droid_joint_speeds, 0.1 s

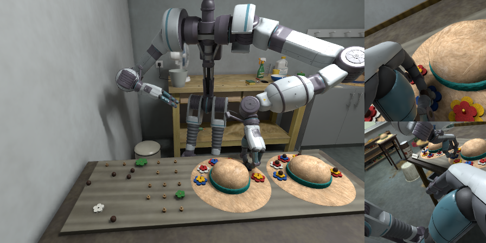R joints -9 48 3 136 103 -85 -5, 222 -175 202, -69 37 -62, 51 86 -4, 119, tips 21 -14 152, 30 130 154, 6 130 155. L joints 60 68 -94 130 8 -77 118, 475 292 35, 10 -9 -99, -84 -54 -4, 2, tips 24 -41 133, 27 -72 135, 9 -56 79. Torso joints 550. Base. Camera 1189 247 541, -86 -30 -41, -32 95 -1

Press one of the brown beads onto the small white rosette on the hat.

[0.03, 0.00, -0.02, -0.01, 0.00, 0.00, 0.01, 0.00, 0.000, 0.000, 0.000, 0.000, 0.000, 0.000, 0.000, 0.000, 0.000, -0.05, -0.04, 0.00, -0.08, -0.04, 0.05, 0.02, 1.00, 0.000, 0.000, 0.000, 0.000, 0.000, 0.000, 0.000, 0.000, 0.000, -0.001, 0.000, 0.000, 0.00]
